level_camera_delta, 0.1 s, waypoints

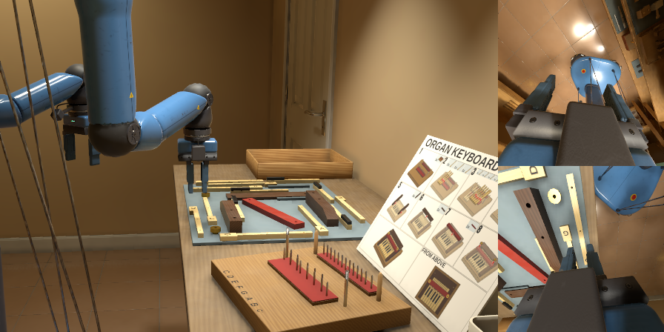R -123 352 1345, 1 100 0, -99 1 -17, 24. L -461 318 1512, 0 100 0, 82 0 -58, 94. Base. Camera 1300, 0 21 98, 100 -2 0

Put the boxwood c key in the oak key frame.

R499506498499501500500 L500500501 B500500500
